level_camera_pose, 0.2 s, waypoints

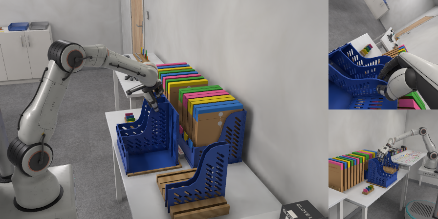R -45 681 1498, 32 93 17, -28 -8 96, 13, tips 22 49 176, 34 84 178, 9 84 178, -14 57 94, -31 56 83. Base. Camera 958, 0 42 91, 100 0 0
R489670624532593517472492596013t500500500i500500500m500500500r500500500l500500500 B500500500

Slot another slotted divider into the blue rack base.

R486662623532593517472492596014t500499500i500501500m500501500l501499502
